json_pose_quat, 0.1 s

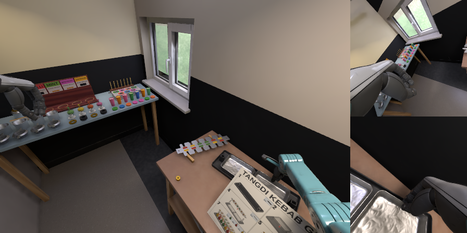R 450 -565 43, -10 17 -98, 45 -87 -20, 0, tips 15 39 124, 21 50 126, 4 54 125. L 491 370 503, 0 0 -100, -100 0 0, 10, tips 15 -35 125, 21 -59 125, 4 -59 125. Base. Head -6 36. Camera 109 -9 744, 80 -8 -59, -10 -99 0
{"right": {"position": [0.450, -0.565, 0.043], "rotation": [0.095, -0.967, -0.235, 0.028], "gripper": 0.000, "thumb": [0.015, 0.039, 0.124], "index": [0.021, 0.050, 0.126], "middle": [0.004, 0.054, 0.125]}, "left": {"position": [0.491, 0.370, 0.503], "rotation": [0.001, 0.707, -0.708, 0.001], "gripper": 0.010, "thumb": [0.015, -0.035, 0.125], "index": [0.021, -0.059, 0.125], "middle": [0.004, -0.059, 0.125]}, "base": [0.000, 0.000, 0.000], "head": [-0.101, 0.635]}

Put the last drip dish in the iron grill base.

{"right": {"position": [0.449, -0.566, 0.040], "rotation": [0.092, -0.964, -0.249, 0.021], "thumb": [0.018, 0.049, 0.120], "index": [0.021, 0.048, 0.124], "middle": [0.004, 0.053, 0.125]}}
